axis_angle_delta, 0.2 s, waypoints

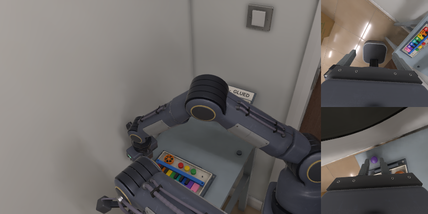R 582 -329 28, 15 -14 -98, -67 -74 0, 31. L 444 38 264, 0 0 -100, 0 -100 0, 110. Base. Camera 324 285 901, 18 -71 -68, -98 -13 -12

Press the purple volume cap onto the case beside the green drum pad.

right position: 0.2 -0.2 -0.8; rotation: 0.08 -0.99 -0.08 0.1
left position: 0.0 0.0 0.0; rotation: -0.31 -0.95 0.00 0.1
base: 0.0 0.0 0.0
